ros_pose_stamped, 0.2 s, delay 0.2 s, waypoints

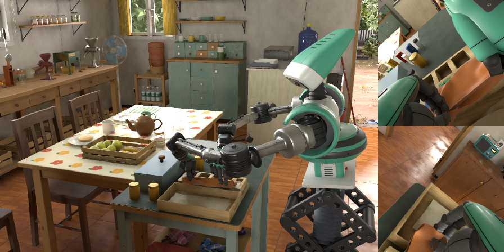R 383 158 887, 1 -1 -100, -5 100 -1, 0, tips 19 41 123, 27 52 125, 6 45 125, -11 43 56, -22 42 51. L 533 163 887, -1 0 -100, -4 100 0, 0, tips 18 -41 123, 22 -56 124, 7 -51 125, -10 -43 56, -22 -42 51. Base. Camera -79 1595 1594, 38 -88 -29, -92 -39 -2
right_pose: {position: {x: 0.3826, y: 0.1584, z: 0.8874}, orientation: {x: -0.025, y: 1.000, z: -0.004, w: 0.003}}
right_gripper: {position: 0.0000}
right_thumb: {thumb_x: 0.0188, thumb_y: 0.0408, thumb_z: 0.1227}
right_index: {index_x: 0.0267, index_y: 0.0517, index_z: 0.1250}
right_middle: {middle_x: 0.0063, middle_y: 0.0454, middle_z: 0.1250}
right_ring: {ring_x: -0.0105, ring_y: 0.0431, ring_z: 0.0557}
right_little: {little_x: -0.0220, little_y: 0.0420, little_z: 0.0507}
left_pose: {position: {x: 0.5328, y: 0.1629, z: 0.8871}, orientation: {x: 0.018, y: -1.000, z: 0.000, w: 0.004}}
left_gripper: {position: 0.0000}
left_thumb: {thumb_x: 0.0180, thumb_y: -0.0413, thumb_z: 0.1227}
left_index: {index_x: 0.0219, index_y: -0.0558, index_z: 0.1241}
left_middle: {middle_x: 0.0067, middle_y: -0.0506, middle_z: 0.1254}
left_ring: {ring_x: -0.0103, ring_y: -0.0427, ring_z: 0.0559}
left_little: {little_x: -0.0217, little_y: -0.0415, little_z: 0.0510}
base: {forward: 0.0000, left: 0.0000, turn_left: 0.000}

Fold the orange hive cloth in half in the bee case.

right_pose: {position: {x: 0.3796, y: 0.2084, z: 0.8840}, orientation: {x: -0.017, y: 1.000, z: -0.002, w: 0.004}}
right_thumb: {thumb_x: 0.0198, thumb_y: 0.0704, thumb_z: 0.1074}
right_index: {index_x: 0.0197, index_y: 0.0377, index_z: 0.1181}
right_middle: {middle_x: 0.0034, middle_y: 0.0308, middle_z: 0.1147}
right_ring: {ring_x: -0.0108, ring_y: 0.0434, ring_z: 0.0555}
right_little: {little_x: -0.0216, little_y: 0.0420, little_z: 0.0507}
left_pose: {position: {x: 0.5315, y: 0.2121, z: 0.8842}, orientation: {x: 0.012, y: -1.000, z: -0.002, w: 0.006}}
left_thumb: {thumb_x: 0.0198, thumb_y: -0.0714, thumb_z: 0.1066}
left_index: {index_x: 0.0202, index_y: -0.0420, index_z: 0.1180}
left_middle: {middle_x: 0.0044, middle_y: -0.0331, middle_z: 0.1145}
left_ring: {ring_x: -0.0104, ring_y: -0.0423, ring_z: 0.0560}
left_little: {little_x: -0.0211, little_y: -0.0408, little_z: 0.0514}
base: {forward: -0.0001, left: -0.0006, turn_left: 0.000}
